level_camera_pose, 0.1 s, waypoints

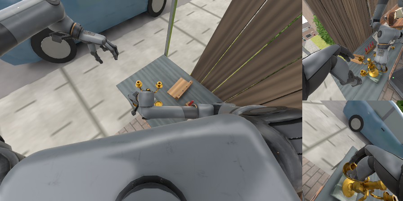R -103 625 266, 2 100 1, -71 1 71, 20, tips 17 29 124, 25 65 125, 6 66 125, -14 42 56. L -223 387 410, 24 95 -21, -96 20 -19, 67, tips 17 -5 124, 27 -88 125, 6 -88 125, -13 -41 67. Base. Head -11 66. Camera 834, 0 91 41, 100 0 0
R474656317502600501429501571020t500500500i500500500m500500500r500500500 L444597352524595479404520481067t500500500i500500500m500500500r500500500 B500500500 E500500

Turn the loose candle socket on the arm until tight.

R474657317503600502452500588006t500509498i500497499m500494498r500499501 L444597353523595478403519482067r500500499
